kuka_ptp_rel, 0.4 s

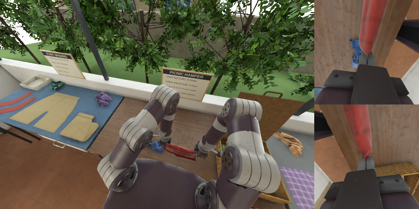R joints 1 30 36 118 -1 -5 -88, 314 -194 183, 0 0 -100, 100 -3 0, 6. L joints -28 47 7 128 -6 -3 -58, 318 50 184, 0 -1 -100, -100 3 0, 7. Torso joints 886. Base. Head 15 48. Camera 19 20 960, 64 17 -75, 26 -97 0

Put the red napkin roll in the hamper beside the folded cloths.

R: GRIP(6.1)
L: GRIP(5.9)
SET_base({forward -0.5, left -7.7, turn_left 0.00})
